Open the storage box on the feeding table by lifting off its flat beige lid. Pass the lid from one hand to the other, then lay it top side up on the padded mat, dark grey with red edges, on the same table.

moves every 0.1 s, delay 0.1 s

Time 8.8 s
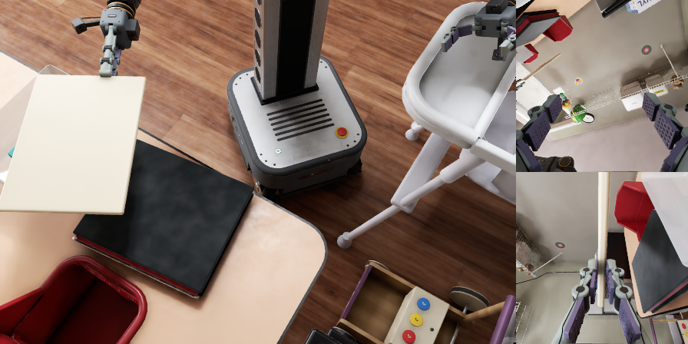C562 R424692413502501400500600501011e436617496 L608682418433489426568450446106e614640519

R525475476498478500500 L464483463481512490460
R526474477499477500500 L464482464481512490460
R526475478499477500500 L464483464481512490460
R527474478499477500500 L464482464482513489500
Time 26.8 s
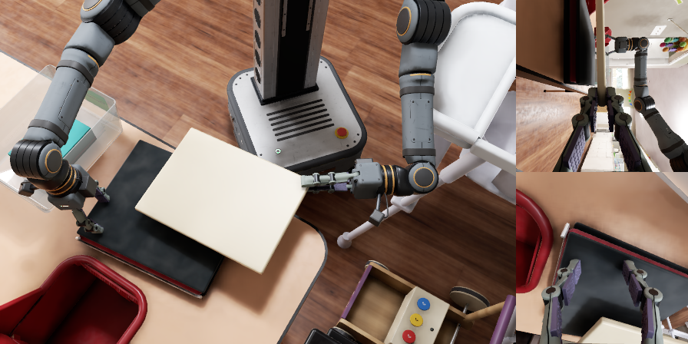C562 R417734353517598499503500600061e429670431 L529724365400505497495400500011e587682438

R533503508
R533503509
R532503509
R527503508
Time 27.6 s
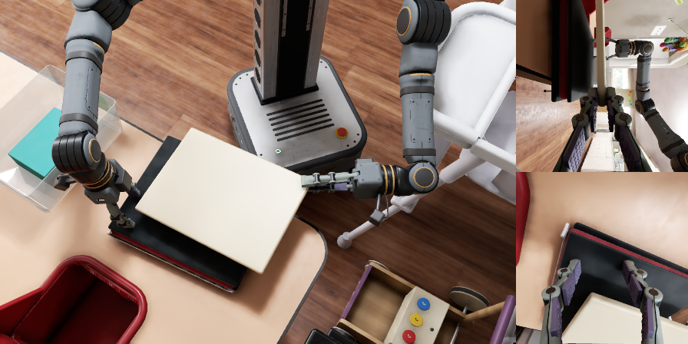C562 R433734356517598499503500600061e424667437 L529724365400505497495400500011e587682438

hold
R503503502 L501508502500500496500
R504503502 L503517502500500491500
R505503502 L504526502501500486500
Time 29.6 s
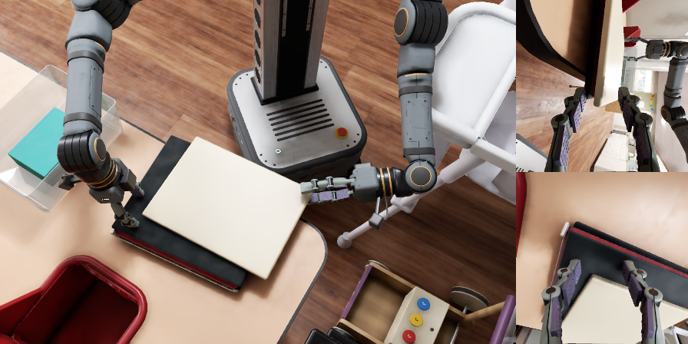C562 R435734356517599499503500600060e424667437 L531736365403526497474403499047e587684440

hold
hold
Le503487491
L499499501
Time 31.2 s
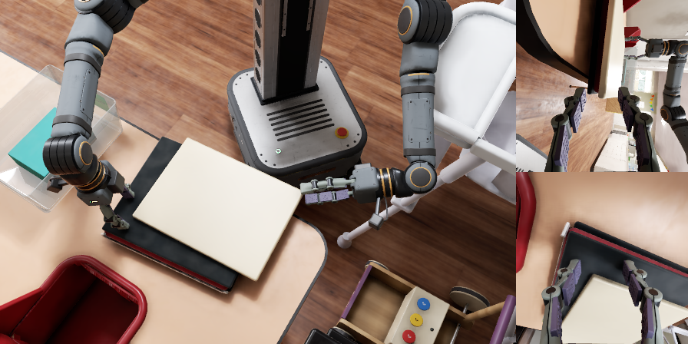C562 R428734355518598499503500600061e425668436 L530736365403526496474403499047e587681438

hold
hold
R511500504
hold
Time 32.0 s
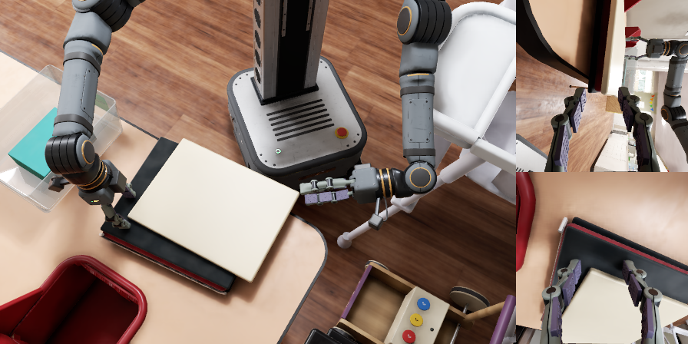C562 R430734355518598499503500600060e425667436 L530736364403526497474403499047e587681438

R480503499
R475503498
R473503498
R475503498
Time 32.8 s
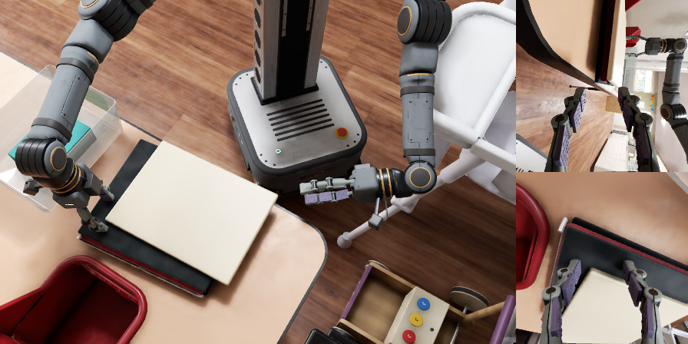C562 R418734353518598499503500600060e427669432 L530736365403526497474403499047e587681438

hold
hold
R497494502500500500524 L505495498499500500500
R495485502 L511491494498499500500
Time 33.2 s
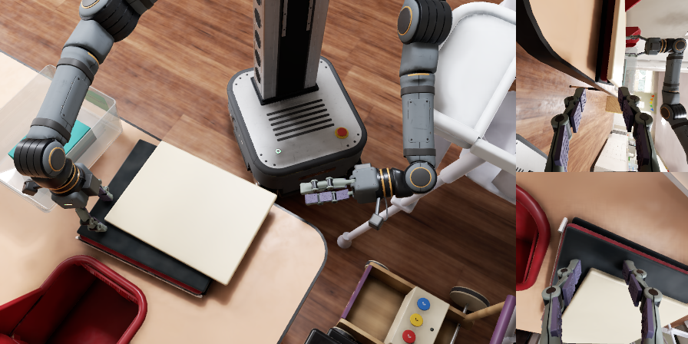C562 R418734353518598499503500600060e428670432 L530736365403526496474403499047e587681438

R492472502 L519485490496499500500
R492461502 L524480488495499500500
R492456502 L527478488495499499500
R491457503 L526478488495499499500
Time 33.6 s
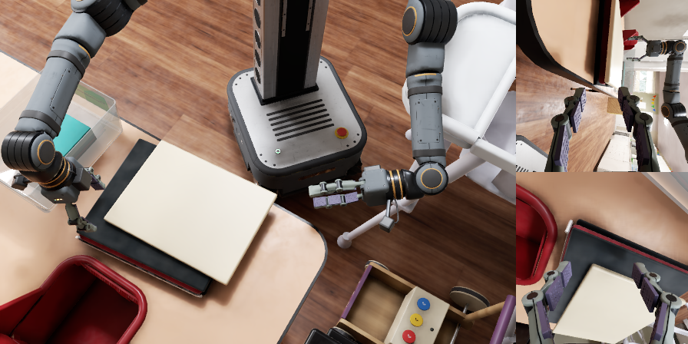C562 R415726353518598499503500600084e426666433 L536732361404526495474403502047e590680437

R492463502 L521481490496499499500
R494470502 L517485493496499500500
R497481502 L511490496
R499490503
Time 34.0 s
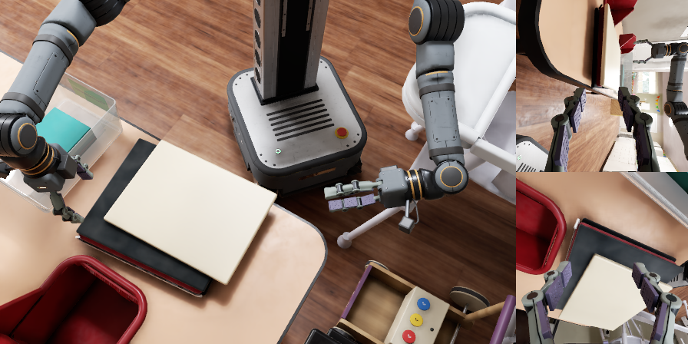C562 R413715353518598499503500600084e423659433 L543726357404527492473404506047e593679436

hold
hold
hold
hold
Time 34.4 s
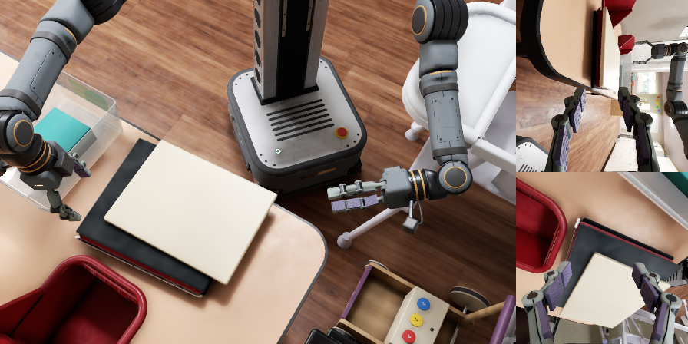C562 R412714353518598499503500600084e423658433 L543726356404526492473404507047e594677435

hold
L500498503
hold
hold
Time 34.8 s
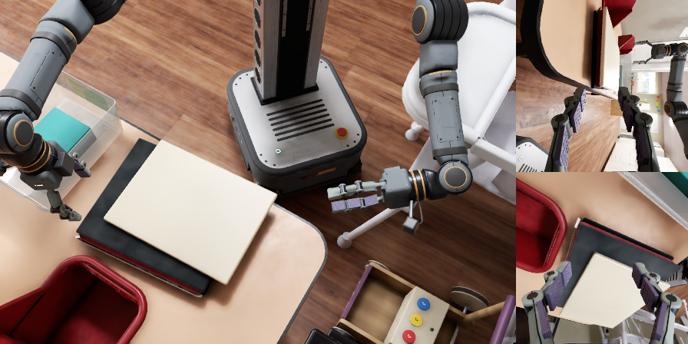C562 R412714353518598499503500600084e423658433 L543726356404526492473404507047e594677435

hold
hold
hold
hold
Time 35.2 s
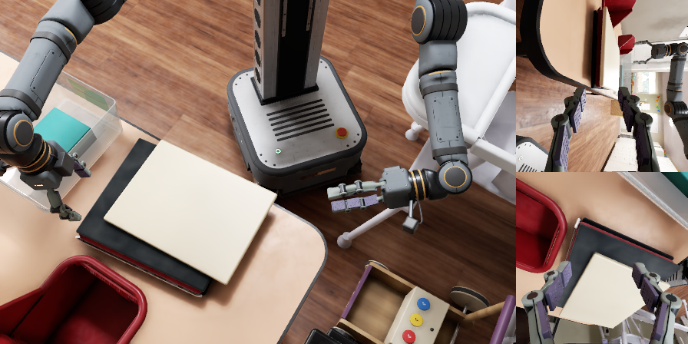C562 R412714353518598499503500600084e423658433 L543726356404526492473404507047e594677435

hold
hold
hold
hold
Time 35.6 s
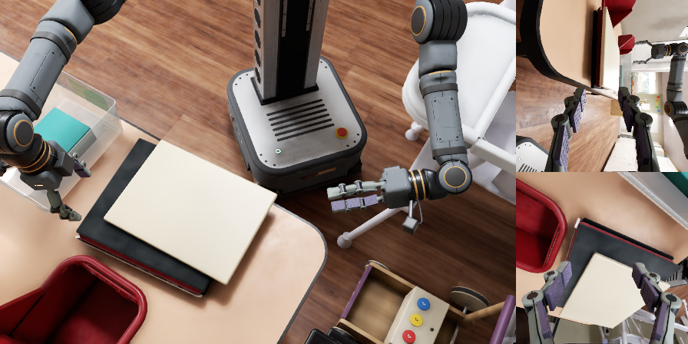C562 R412714353518598499503500600084e423658433 L543726356404526492473404507047e594677435

hold
hold
hold
hold
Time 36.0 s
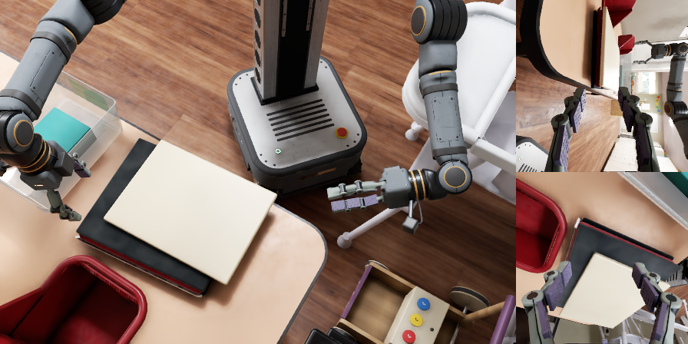C562 R412714353518598499503500600084e423658433 L543726356404526492473404507047e594677435

done
